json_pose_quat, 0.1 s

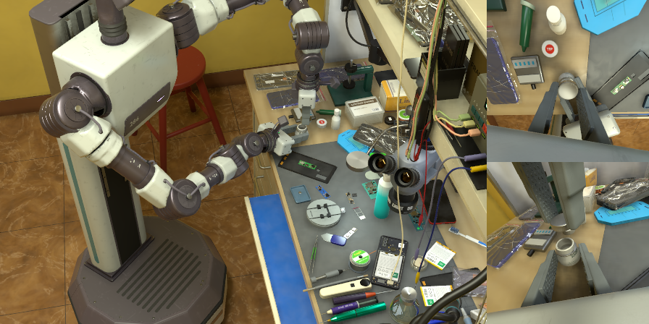R 363 396 11, 27 90 -33, 96 -28 0, 38. L 372 401 64, 0 0 -100, 49 -87 0, 32. Camera 1129 -978 1499, -41 57 -72, 82 57 -2
{"right": {"position": [0.363, 0.396, 0.011], "rotation": [0.344, -0.654, -0.490, -0.463], "gripper": 0.038}, "left": {"position": [0.372, 0.401, 0.064], "rotation": [0.000, -0.967, -0.256, -0.001], "gripper": 0.032}}

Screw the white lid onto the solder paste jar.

{"right": {"position": [0.364, 0.396, 0.011], "rotation": [0.346, -0.652, -0.489, -0.465], "gripper": 0.026}, "left": {"position": [0.366, 0.398, 0.050], "gripper": 0.022}}
